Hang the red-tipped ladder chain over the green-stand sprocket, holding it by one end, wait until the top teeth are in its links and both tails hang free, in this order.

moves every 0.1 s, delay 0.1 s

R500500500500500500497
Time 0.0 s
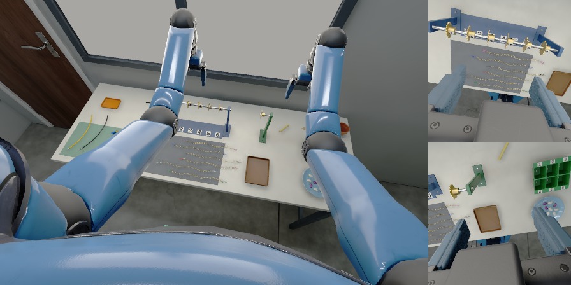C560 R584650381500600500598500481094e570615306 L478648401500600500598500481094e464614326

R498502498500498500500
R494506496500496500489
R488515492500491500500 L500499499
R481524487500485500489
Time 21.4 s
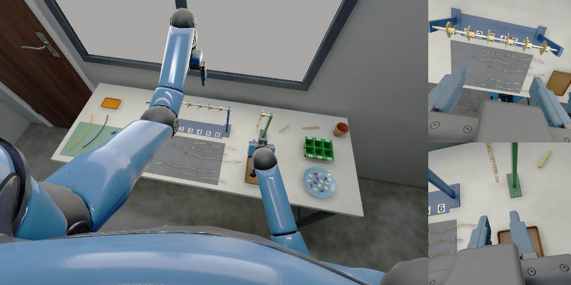C560 R549694356512571569598500482030e555653237 L478648401500600500598500481094e464614327

hold
hold
hold
hold
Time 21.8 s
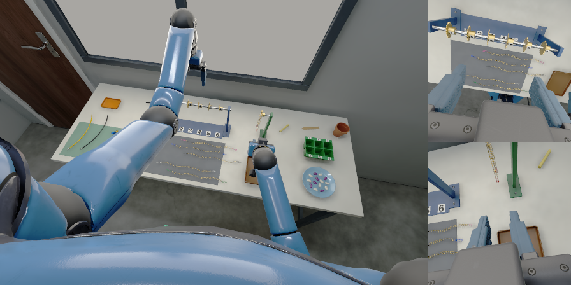C560 R549694356512571569598500482030e555653237 L478648401500600500598500481094e464614327

hold
hold
hold
hold
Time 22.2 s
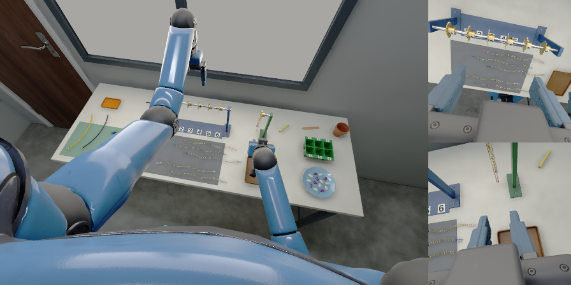C560 R549694356512571569598500482030e555653237 L478648401500600500598500481094e464614327

done
